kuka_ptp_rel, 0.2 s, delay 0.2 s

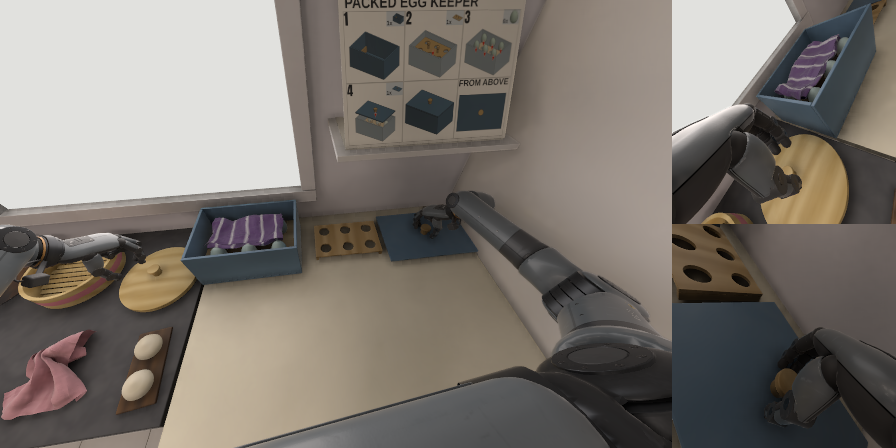R joints 21 56 -23 71 79 -49 -32, 602 -460 814, -2 0 -100, 90 43 -1, 50, tips 17 13 124, 26 79 125, 6 79 125, -13 40 66. L joints 4 65 2 98 84 -67 -30, 538 447 956, 0 -1 -100, -81 58 0, 39, tips 17 -19 123, 26 -74 125, 6 -75 124, -13 -41 67. Torso joints 704. Base. Camera 128 -16 1458, 66 -14 -74, -20 -98 0

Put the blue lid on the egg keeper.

R: GRIP(35.0)
R: SET_thumb({thumb_x 0.1, thumb_y 3.3, thumb_z 0.0})
R: SET_index({index_x -1.3, index_y -3.3, index_z 0.0})
R: SET_middle({middle_x 0.0, middle_y -3.5, middle_z 0.0})
L: GRIP(39.0)
